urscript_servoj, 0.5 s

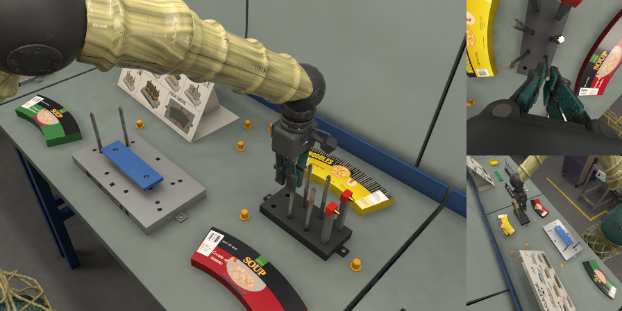R joints 139 29 9 86 -34 -57 -94, 814 -440 141, 0 1 -100, -98 -18 0, 9. Torso joints 605. Base. Camera 341 -927 784, 42 63 -65, 83 -55 1
servoj([2.4224, 0.5138, 0.1560, 1.5060, -0.5869, -0.9894, -1.6325])
rq_move(235)
set_torso([0.605])
set_base([0.000, 0.000, 0.0000])

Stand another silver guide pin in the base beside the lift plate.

servoj([2.4755, 0.5044, 0.1570, 1.5123, -0.5744, -1.0366, -1.6292])
rq_move(255)
set_base([0.000, 0.000, 0.0001])
